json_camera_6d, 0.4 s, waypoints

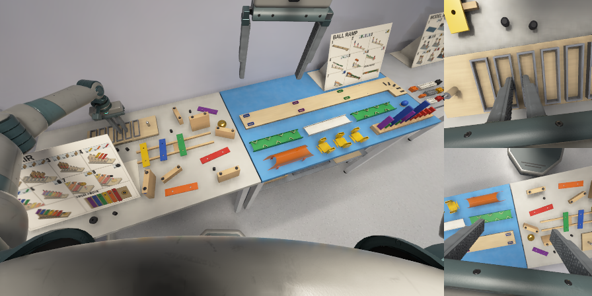R 119 -185 430, 0 52 85, -100 -2 1, 128. L -510 -92 906, 0 52 86, -95 27 -16, 19. Base. Head 1 58. Camera 1539, 0 -52 -85
{"right": {"position": [0.119, -0.185, 0.430], "rotation": [-0.022, 0.853, -0.521, -1.000, -0.019, 0.011], "gripper": 0.128}, "left": {"position": [-0.510, -0.092, 0.906], "rotation": [0.317, 0.811, -0.492, -0.949, 0.271, -0.163], "gripper": 0.019}, "base": [0.000, 0.000, 0.000], "head": [0.021, 1.019]}

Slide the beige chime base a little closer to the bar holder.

{"right": {"position": [0.120, -0.184, 0.429], "rotation": [-0.022, 0.854, -0.520, -1.000, -0.020, 0.009], "gripper": 0.128}, "left": {"position": [-0.509, -0.092, 0.905], "rotation": [0.317, 0.810, -0.494, -0.949, 0.272, -0.162], "gripper": 0.034}, "base": [0.000, 0.000, 0.000], "head": [0.021, 1.019]}
